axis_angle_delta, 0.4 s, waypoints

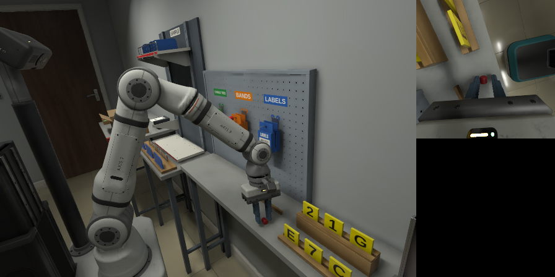R 500 -118 28, -3 -13 -99, -99 12 2, 26. Base. Camera 170 -624 543, 32 88 -35, 92 -38 -13

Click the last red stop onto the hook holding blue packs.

position: 0.1 0.1 -0.3; rotation: 0.99 -0.14 -0.01 31.2
base: 0.0 0.0 0.0
